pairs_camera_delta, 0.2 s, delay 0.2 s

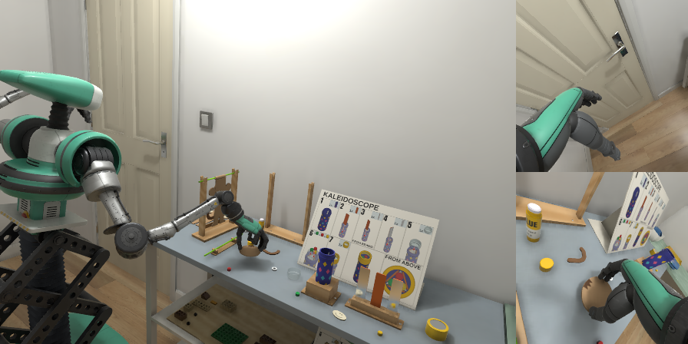R -29 277 1270, -6 96 27, 100 4 7, 59, tips 14 10 125, 24 83 125, 7 87 125, -10 43 56, -22 41 51. L -910 -255 1726, -8 96 27, -57 18 -80, 96, tips 15 12 123, 21 -106 124, 4 -106 125, -13 -107 122, -28 -104 102. Base. Camera 677, 8 -96 -27

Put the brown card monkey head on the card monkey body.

R: position x=+34 y=-69 z=+72 rotation rx=+0.8 ry=-16.0 rz=-4.4 grip=-15 thumb thumb_x=+1 thumb_y=+20 thumb_z=-2 index index_x=-1 index_y=-10 index_z=-1 middle middle_x=+0 middle_y=-12 middle_z=-2 ring ring_x=+0 ring_y=+0 ring_z=+0 little little_x=+0 little_y=+0 little_z=+0 | L: position x=+0 y=+0 z=+1 | base forward=+0 left=+0 turn_left=+0.0
